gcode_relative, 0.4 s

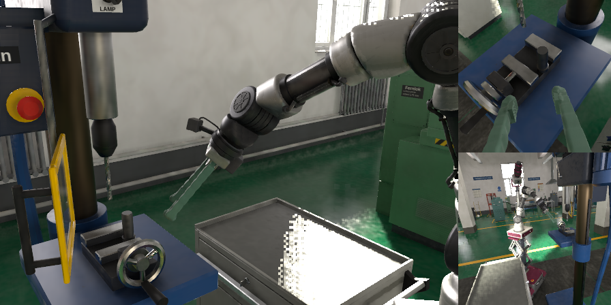R 634 -73 1256, 63 1 -78, 9 -99 6, 51. Camera 419 688 1612, 13 -95 -30, -99 -13 0

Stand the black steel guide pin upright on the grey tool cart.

G91 G1 X54.0 Y-11.7 Z-17.7 A2.0 B7.1 C-12.6 S50.5
